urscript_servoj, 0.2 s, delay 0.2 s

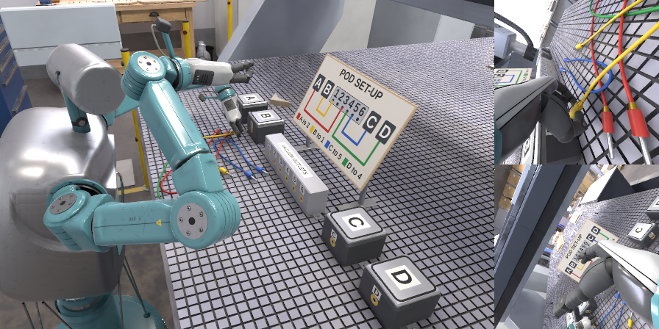R joints 122 38 -41 125 -116 91 -16, 468 -83 430, 50 87 5, 82 -45 -34, 96, tips 15 -12 123, 21 106 124, 4 106 125. L joints 94 54 -67 84 108 -73 -69, 604 261 23, 29 0 -96, 0 100 0, 3, tips 18 -34 106, 19 -58 108, 6 -45 62. Torso joints 179. Base. Camera 259 -858 677, 27 79 -56, 95 -31 1
servoj([2.1213, 0.6670, -0.7210, 2.1781, -2.0233, 1.5965, -0.2853]) # right
rq_move(0) # right
set_thumb([0.015, -0.012, 0.123]) # right
set_index([0.021, 0.106, 0.124]) # right
set_middle([0.004, 0.106, 0.125]) # right
servoj([1.6404, 0.9355, -1.1641, 1.4605, 1.8914, -1.2755, -1.1961]) # left
rq_move(246) # left
set_thumb([0.018, -0.034, 0.106]) # left
set_index([0.019, -0.058, 0.108]) # left
set_middle([0.006, -0.045, 0.062]) # left
set_torso([0.179])
set_base([0.000, 0.000, 0.0000])

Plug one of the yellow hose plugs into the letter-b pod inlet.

servoj([1.6403, 0.9305, -1.1663, 1.4525, 1.8846, -1.2753, -1.1982]) # left
rq_move(255) # left
set_thumb([0.019, -0.043, 0.102]) # left
set_index([0.020, -0.049, 0.102]) # left
set_middle([0.006, -0.045, 0.063]) # left
set_base([0.000, 0.000, -0.0002])
